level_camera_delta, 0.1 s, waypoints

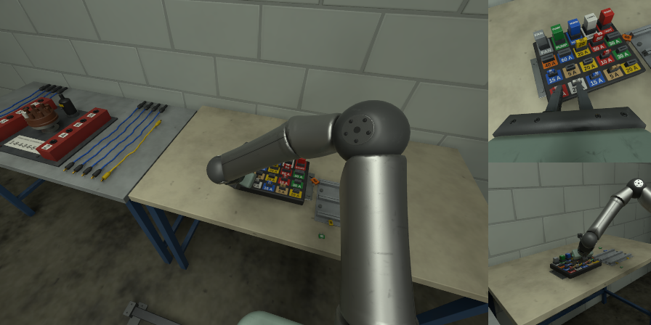R 16 604 522, 35 76 55, 84 1 -54, 27. Base. Camera 689, 0 71 70, 100 0 0

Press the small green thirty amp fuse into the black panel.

R525496478492540507504 B500499500
